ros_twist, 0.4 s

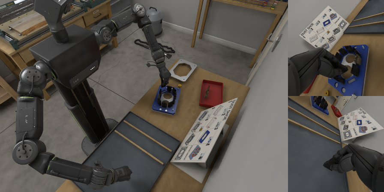R 552 -233 946, 0 0 -100, 46 89 -1, 5, tips 12 29 105, 21 46 106, 5 48 106, -8 36 47, -18 35 43. L 392 385 980, 4 -6 -100, -93 36 -6, 5, tips 12 -29 105, 20 -45 106, 5 -48 105, -8 -35 47, -18 -35 43. Base. Camera 813 -342 1873, -41 48 -78, 80 59 -5

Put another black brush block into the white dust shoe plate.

right_twist: {linear: {x: 0.000, y: 0.000, z: 0.000}, angular: {x: 0.00, y: 0.00, z: 0.00}}
right_gripper: {position: 0.000}
right_thumb: {thumb_x: 0.000, thumb_y: 0.000, thumb_z: 0.000}
right_index: {index_x: 0.000, index_y: 0.000, index_z: 0.000}
right_middle: {middle_x: 0.000, middle_y: 0.000, middle_z: 0.000}
right_ring: {ring_x: 0.000, ring_y: 0.000, ring_z: 0.000}
right_little: {little_x: 0.000, little_y: 0.000, little_z: 0.000}
left_twist: {linear: {x: -0.004, y: 0.012, z: -0.010}, angular: {x: 0.00, y: -0.02, z: 0.02}}
left_gripper: {position: 0.000}
left_thumb: {thumb_x: 0.000, thumb_y: 0.000, thumb_z: 0.000}
left_index: {index_x: 0.000, index_y: 0.000, index_z: 0.000}
left_middle: {middle_x: 0.000, middle_y: 0.000, middle_z: 0.000}
left_ring: {ring_x: 0.000, ring_y: 0.000, ring_z: 0.000}
left_little: {little_x: 0.000, little_y: 0.000, little_z: 0.000}
cmd_vel: {linear: {x: 0.000, y: 0.000}, angular: {z: 0.000}}
